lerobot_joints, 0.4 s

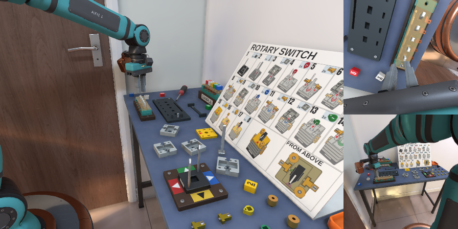R joints -38 0 110 0 69 -92, 516 360 856, 1 0 -100, -76 -65 0, 18. Camera 488 -516 1119, 17 90 -40, 98 -19 0
{"j1.pos": -38.5, "j2.pos": 0.3, "j3.pos": 110.5, "j4.pos": -0.4, "j5.pos": 68.8, "j6.pos": -91.6, "grip.pos": 16}

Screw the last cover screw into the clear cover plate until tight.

{"j1.pos": -29.7, "j2.pos": 0.8, "j3.pos": 110.0, "j4.pos": -0.3, "j5.pos": 69.2, "j6.pos": -122.5, "grip.pos": 16}
